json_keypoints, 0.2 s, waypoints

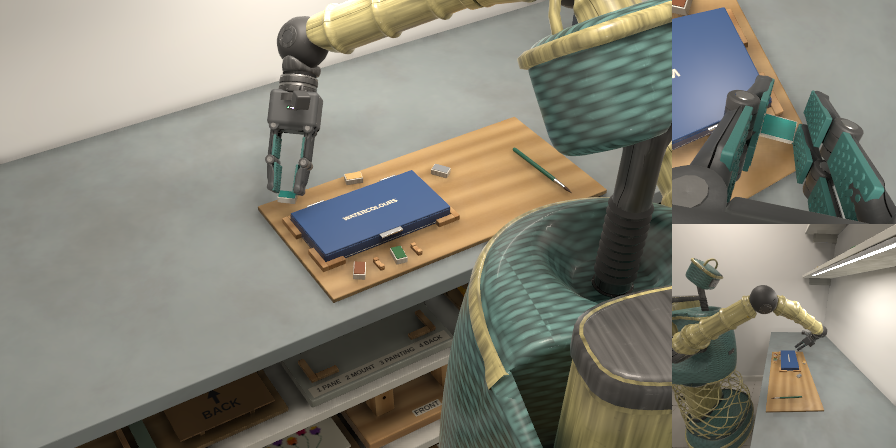R 642 245 833, -63 27 -73, 40 91 -1, 29. Camera -638 466 1827, 75 -18 -64, -23 -97 -1
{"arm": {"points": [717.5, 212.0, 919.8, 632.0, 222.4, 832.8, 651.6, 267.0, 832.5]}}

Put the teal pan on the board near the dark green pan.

{"arm": {"points": [668.5, 140.7, 930.5, 585.7, 155.8, 842.7, 602.0, 192.3, 842.6]}}
